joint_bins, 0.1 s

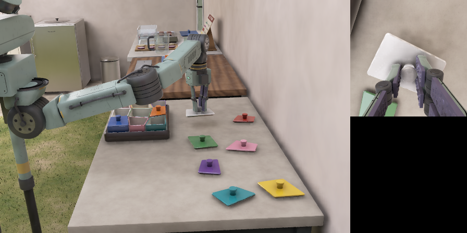R joints 2 102 -84 68 -81 100 -53, 747 333 905, 0 0 -100, 87 50 0, 20. Torso joints 582. Base. Camera 712 -1125 1409, -4 94 -35, 100 3 -4

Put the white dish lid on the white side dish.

131 133 131 140 134 130 160 1 128 128 128 128
